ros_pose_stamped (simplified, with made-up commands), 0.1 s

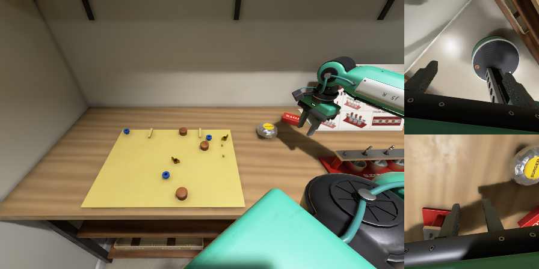R 266 -639 137, 0 0 -100, 95 -31 0, 37. L 350 351 328, 0 0 -100, 0 -100 0, 110. Base. Head -37 42. Camera 118 -52 528, 59 -45 -66, -61 -80 0
right_pose: {position: {x: 0.2658, y: -0.6386, z: 0.1373}, orientation: {x: 0.808, y: 0.589, z: 0.000, w: 0.002}}
right_gripper: {position: 0.0369}
left_pose: {position: {x: 0.3499, y: 0.3512, z: 0.3283}, orientation: {x: -1.000, y: 0.000, z: 0.001, w: 0.002}}
left_gripper: {position: 0.1100}
base: {forward: 0.0000, left: 0.0000, turn_left: 0.000}
head: {pan: -0.650, tilt: 0.726}

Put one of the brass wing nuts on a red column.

right_pose: {position: {x: 0.3101, y: -0.6056, z: 0.1303}, orientation: {x: 0.784, y: 0.620, z: 0.005, w: 0.004}}
left_pose: {position: {x: 0.3502, y: 0.3512, z: 0.3284}, orientation: {x: -1.000, y: 0.000, z: 0.001, w: 0.002}}
base: {forward: 0.0002, left: 0.0002, turn_left: 0.000}
head: {pan: -0.647, tilt: 0.726}
